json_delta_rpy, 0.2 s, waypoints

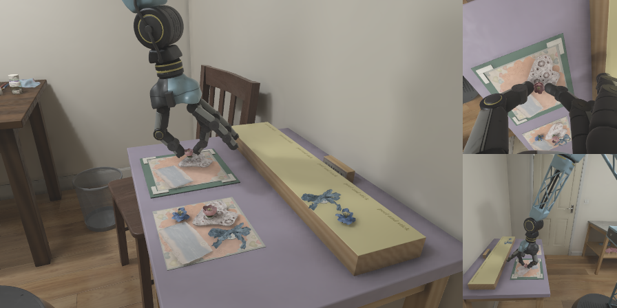R 683 108 51, 18 -2 -98, 98 -13 18, 19, tips 0 -24 176, 30 111 168, 0 19 178, -30 111 167. Base. Camera 708 -638 373, 10 90 -42, 99 -10 1

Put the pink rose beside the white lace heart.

{"arm": {"position": {"x": 1.6, "y": 1.9, "z": -4.2}, "rotation": {"roll": 0.0, "pitch": 0.0, "yaw": 3.5}, "grip": 0.03, "thumb": {"thumb_x": 0.0, "thumb_y": 1.9, "thumb_z": -0.5}, "index": {"index_x": 0.0, "index_y": 0.6, "index_z": -0.8}, "middle": {"middle_x": 0.0, "middle_y": -3.9, "middle_z": -1.3}, "ring": {"ring_x": 0.0, "ring_y": -0.3, "ring_z": 0.2}}}
